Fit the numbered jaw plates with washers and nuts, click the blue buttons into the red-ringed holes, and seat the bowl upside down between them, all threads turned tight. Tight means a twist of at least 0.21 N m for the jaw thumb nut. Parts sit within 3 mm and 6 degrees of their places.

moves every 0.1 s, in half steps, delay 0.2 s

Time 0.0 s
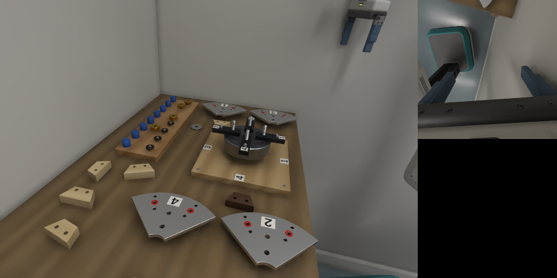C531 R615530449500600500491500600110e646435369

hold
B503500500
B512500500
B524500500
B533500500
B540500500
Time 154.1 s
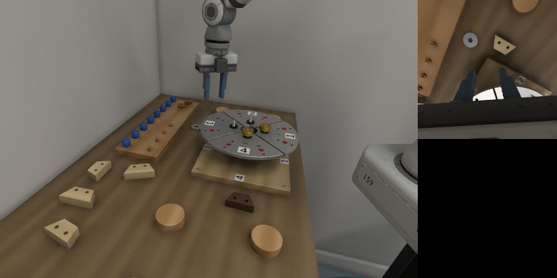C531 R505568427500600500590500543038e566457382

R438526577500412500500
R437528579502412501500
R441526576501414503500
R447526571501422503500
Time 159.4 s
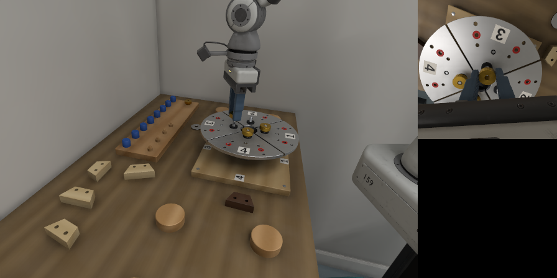C531 R519567390500600500481500598027e578443362

R500500500
R500502500
R500504500
R500506500
R500508500
R500510500
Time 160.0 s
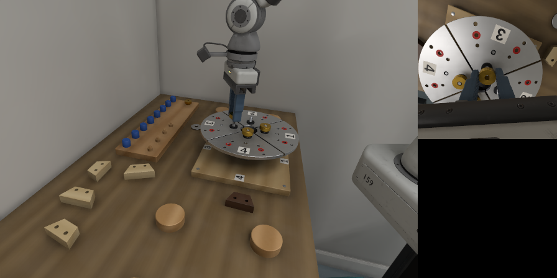C531 R519567390500600500481500598027e578443362

R500510500
R500508500
R500508500
hold
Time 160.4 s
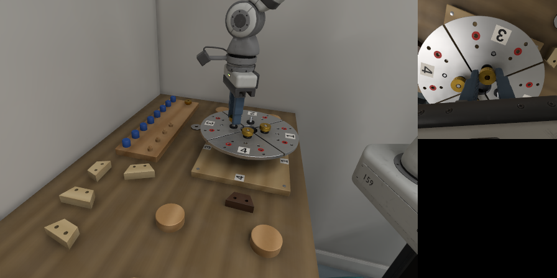C531 R519570390500600500481500598027e577444363

hold
hold
R500500500500550500500
R500500500500598500500
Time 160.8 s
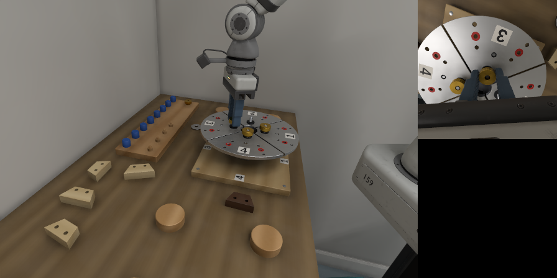C531 R519571390500600500481500598027e576444363

R500500500500614500500
R500500500500616500500
R500500500500618500500
R500500500500618500500
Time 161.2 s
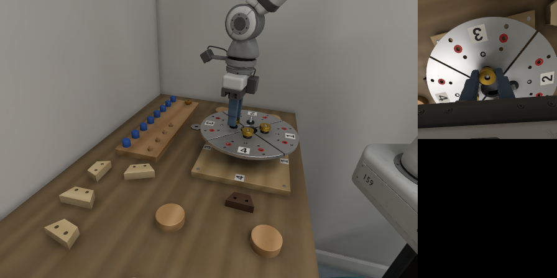C531 R519571390500600500547500588027e576444363

R500500500501618498500
R500500500501616498500
R500500500500616500500
R498500499500618500500
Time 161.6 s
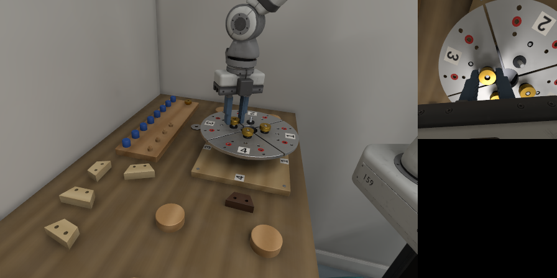C531 R519571390500600500598500519027e576444363

R498500499501618498500
R498500499500616500500
R498500499500616500500
R498500499500618500500
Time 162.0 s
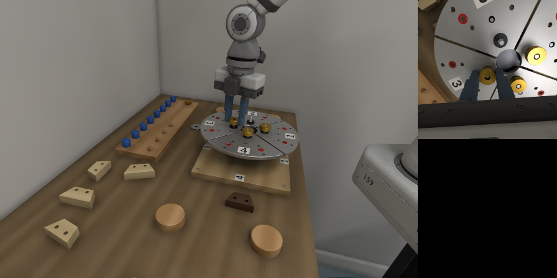C531 R519571390500600500577500436027e576444363

R498500499500618500500
R497500501500610500500
R497500501500568500500
R497500501500524500500
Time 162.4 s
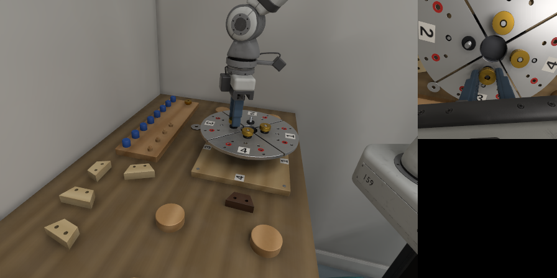C531 R519571390500600500500500400027e576444363

hold
hold
R497500501500492500510
R497500501500478500508
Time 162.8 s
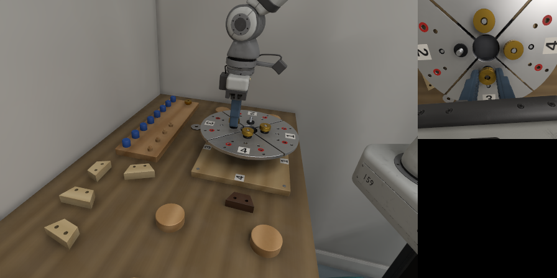C531 R519571390500600500479500402027e576444363

R497500501500440500500
R498500499500402500500
R500500500499386502500
R502500501497382501500
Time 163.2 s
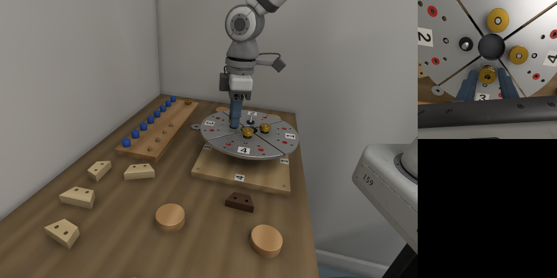C531 R519571390500600500511500401035e576444363

R502500501500382500500
R500500500500384500500
R500498500500384500500
R500500500500382500500
